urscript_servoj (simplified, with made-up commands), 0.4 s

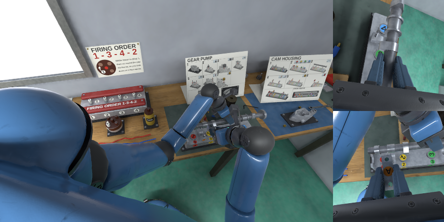R joints -26 14 133 13 -111 168, 471 28 241, 42 44 -79, 73 -69 0, 21. L joints -12 29 90 30 -94 157, 632 -13 157, 25 -57 -79, -73 -65 24, 22. Torso joints 698. Base. Camera 98 39 768, 53 32 -78, 51 -86 0
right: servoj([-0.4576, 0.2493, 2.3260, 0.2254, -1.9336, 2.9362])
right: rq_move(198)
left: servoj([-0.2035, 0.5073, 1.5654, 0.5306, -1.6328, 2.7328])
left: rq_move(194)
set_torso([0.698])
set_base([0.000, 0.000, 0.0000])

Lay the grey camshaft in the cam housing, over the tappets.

right: servoj([-0.4469, 0.2654, 2.3012, 0.1946, -1.9313, 2.9390])
right: rq_move(255)
left: servoj([-0.2023, 0.4609, 1.5028, 0.5402, -1.5292, 2.6968])
left: rq_move(255)
set_base([0.000, 0.000, 0.0001])
